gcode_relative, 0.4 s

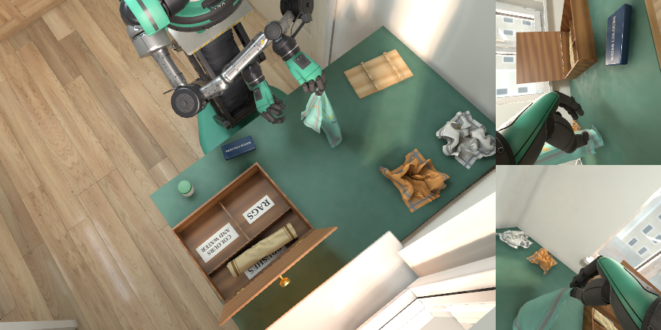R 491 80 1097, 35 3 -93, 93 9 36, 0, tips 16 40 126, 24 51 125, 8 49 126, -10 43 56, -22 42 51. L 404 -2 917, 50 51 -70, -71 70 0, 31, tips 15 -24 124, 24 -70 125, 6 -70 125, -10 -40 66, -21 -39 60. Base. Camera 953 -352 2203, -34 11 -93, 58 80 -12

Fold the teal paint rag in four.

T2 G91 G1 X0.0 Y0.0 Z0.0 A0.0 B0.0 C0.0 S30.7
